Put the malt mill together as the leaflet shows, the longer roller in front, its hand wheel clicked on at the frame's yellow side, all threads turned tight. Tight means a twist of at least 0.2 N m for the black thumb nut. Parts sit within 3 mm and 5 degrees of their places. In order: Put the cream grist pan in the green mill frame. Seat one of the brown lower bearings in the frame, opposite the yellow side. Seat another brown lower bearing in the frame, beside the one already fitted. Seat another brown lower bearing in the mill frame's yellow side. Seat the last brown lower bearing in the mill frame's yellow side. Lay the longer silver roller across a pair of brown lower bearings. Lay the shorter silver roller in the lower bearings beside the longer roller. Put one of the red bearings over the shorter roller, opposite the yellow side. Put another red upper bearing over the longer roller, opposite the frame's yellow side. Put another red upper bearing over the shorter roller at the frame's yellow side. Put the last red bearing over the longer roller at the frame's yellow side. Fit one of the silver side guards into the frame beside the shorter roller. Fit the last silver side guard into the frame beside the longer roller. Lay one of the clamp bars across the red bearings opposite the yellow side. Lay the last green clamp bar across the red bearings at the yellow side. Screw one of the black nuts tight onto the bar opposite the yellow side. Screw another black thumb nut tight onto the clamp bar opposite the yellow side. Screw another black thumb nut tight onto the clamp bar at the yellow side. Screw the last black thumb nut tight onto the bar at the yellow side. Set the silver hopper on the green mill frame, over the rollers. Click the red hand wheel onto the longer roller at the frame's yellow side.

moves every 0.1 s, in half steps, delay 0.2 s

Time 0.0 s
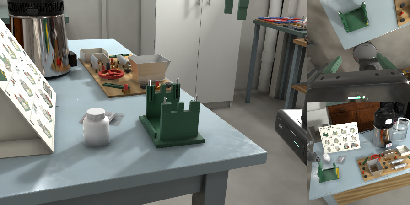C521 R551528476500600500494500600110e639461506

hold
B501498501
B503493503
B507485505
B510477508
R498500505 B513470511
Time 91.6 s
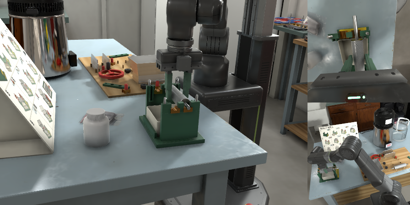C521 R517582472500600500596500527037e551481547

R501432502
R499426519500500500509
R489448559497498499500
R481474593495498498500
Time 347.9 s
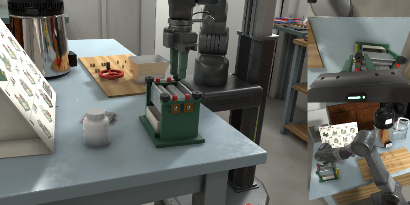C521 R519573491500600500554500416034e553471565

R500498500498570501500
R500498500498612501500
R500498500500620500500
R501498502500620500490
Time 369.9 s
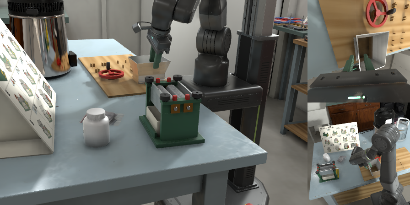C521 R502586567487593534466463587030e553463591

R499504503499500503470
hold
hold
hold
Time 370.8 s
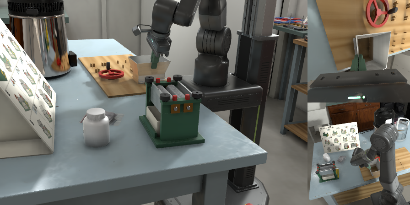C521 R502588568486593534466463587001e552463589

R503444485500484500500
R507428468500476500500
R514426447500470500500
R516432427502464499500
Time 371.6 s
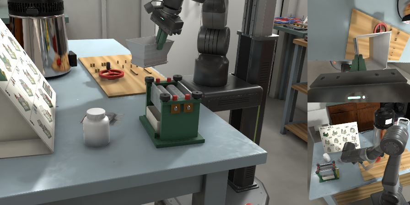C521 R506565549476593527438463569001e560461599

R523458402500454500500
R523458402500454500500
R523458402498454501500
R524460404498454501500
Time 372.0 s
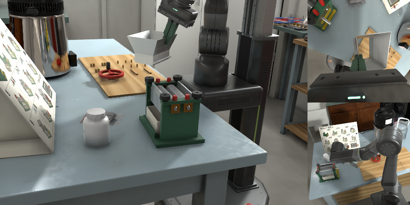C521 R511555527468593518418463544001e561462595

R524458404500456500500
R524458404500456500500
R523458402500458500500
R524458404498460501500
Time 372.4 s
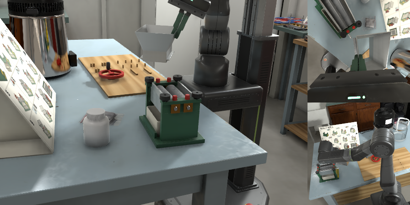C521 R517547506464593506408463514001e562463587

R526460403498462501500
R526468407500464500500
R520498422500472500500
R516532443498480501500
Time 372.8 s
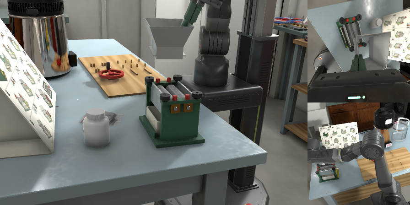C521 R522538484463593495408463486001e562466577

R507560471
R501570493
R499558503
R500536504
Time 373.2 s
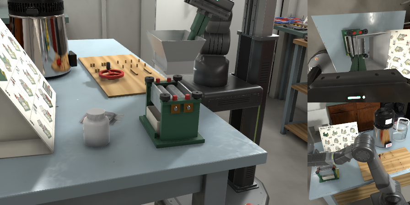C521 R525547473464593491411463475001e563469567

R500516504
hold
hold
hold
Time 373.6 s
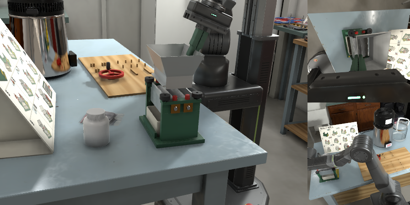C521 R525554473464593491410463475001e563470565

hold
hold
R499496503
hold
hold
R499498503
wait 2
R500502504500498500500
R499506507
R499508507
R500506504
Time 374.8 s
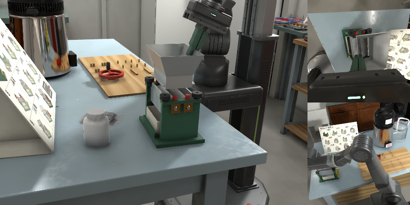C521 R525554474465593490410463475001e563470565

R501504502
R500504500
R498506501
R499506503
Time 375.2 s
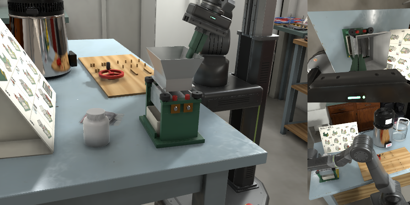C521 R525556474465593490411463474001e563470565

R498504501
R499504498
hold
R498500501
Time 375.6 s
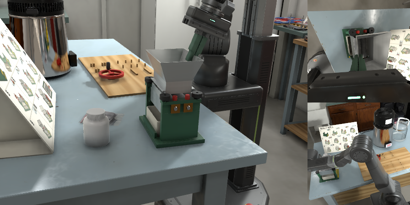C521 R525557474465593490411463474001e563471564

R501498502
R502498503
R500498504
R497498504
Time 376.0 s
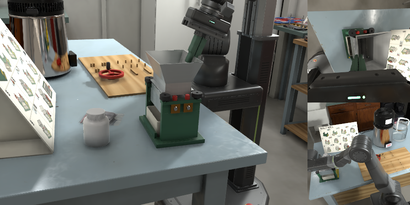C521 R525558473465593490411463474001e563471563

R498498501
R502500499
R502500503
hold
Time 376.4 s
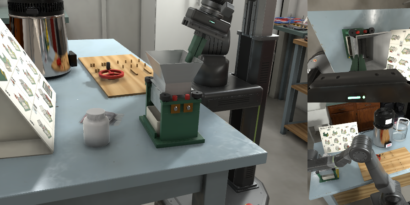C521 R524558474465593490411463474001e563471563

R498498505
R498502501
R500506500
R500506500
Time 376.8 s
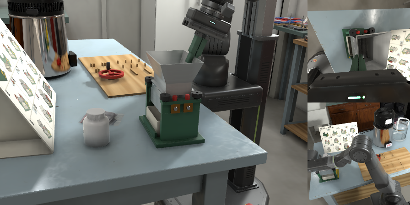C521 R525559474465593490411463474001e563471564

hold
hold
R499500503499500498521
hold
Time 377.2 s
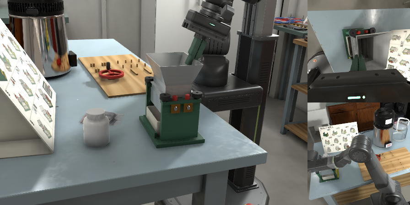C521 R525560474465593490411463475001e563471563

hold
hold
hold
hold
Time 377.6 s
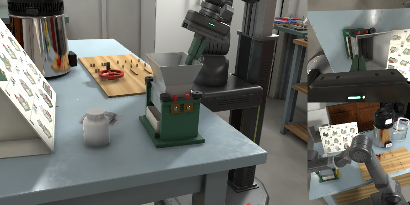C521 R525560474465593490410464475007e563471563

R502492503
R507478505
R516458507
R523436508
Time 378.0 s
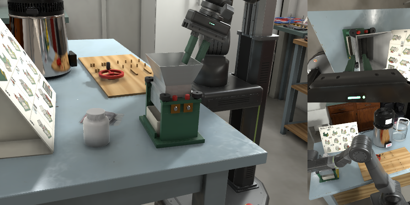C521 R525559474465593490410464475022e563471563

R517434522497508502540
R492454551494524506540
R463482573490538510540
R445506586486548512540
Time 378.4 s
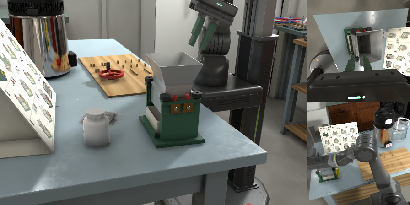C521 R528547477464593490410462479022e564468569

R438520590485554513540
R435524589486558515539
R437526588484562516500
R438526590482564517500
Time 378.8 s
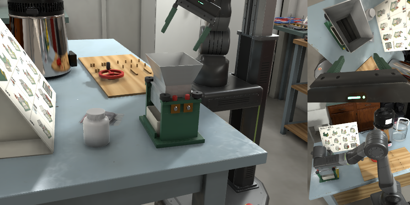C521 R516549496453588496413454517102e563465581

R439526592482566517500
R439524592482566517500
R439524592482568517500
R439526592480570518500
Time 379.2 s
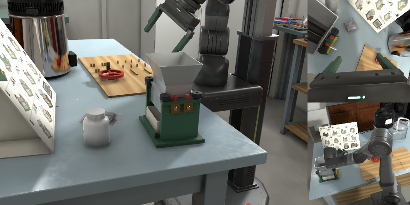C521 R503555515444582511439450561110e561463585

R441526591480570518500
R443526590480570518500
R445526590480570518500
R445528590482570517500
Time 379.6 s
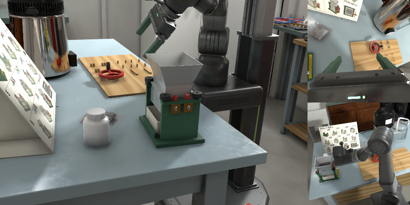C521 R490560535444578529485456589110e557463585

R445528590482568517500
R444528589482566517500
R444528589482566517500
R446530588482564517500
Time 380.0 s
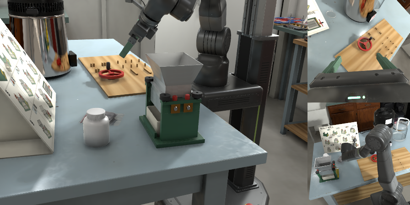C521 R478566554453576545537471588110e551465583

R449536584484560516500
R450546579483558514500
R458556567485552513500
R468564550488544511500
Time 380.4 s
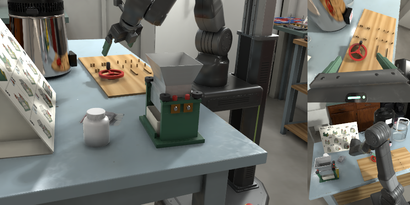C521 R467574573468578554576488564110e541467582

R481560531491534509500
R492546514494522506500
R500528504496510505500
hold
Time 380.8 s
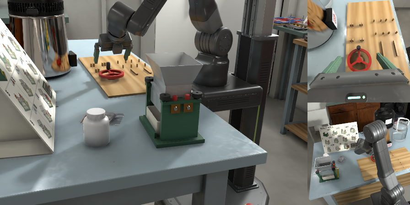C521 R460587582479580556593498538110e528472579

R501502502
hold
hold
R503498501
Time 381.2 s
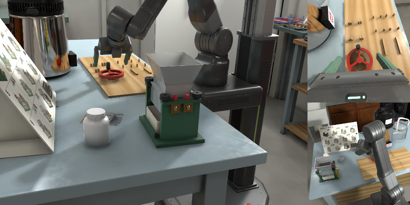C521 R460590582479581555593500536110e525473577

hold
R504498500
hold
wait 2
R500510500
